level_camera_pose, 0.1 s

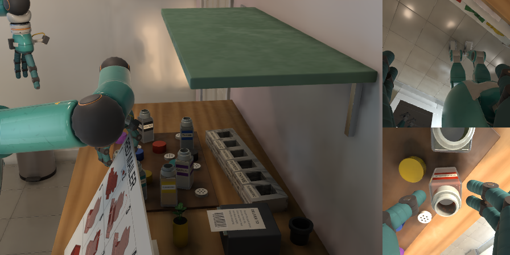R -186 519 1000, -1 100 -1, -71 -1 -70, 53, tips 0 -36 145, 12 34 146, -12 34 146. L -520 398 1316, 0 100 0, 61 0 -80, 126, tips 0 75 145, 12 -74 147, -12 -74 147. Base. Camera 617, 0 40 92, 100 0 0
R454630500499600499429499430053t500500500i500500500m500500500 L370599579500600500561500420126t500500500i500500500m500500500 B500500500

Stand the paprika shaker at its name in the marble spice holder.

R453635500499600499429499430053
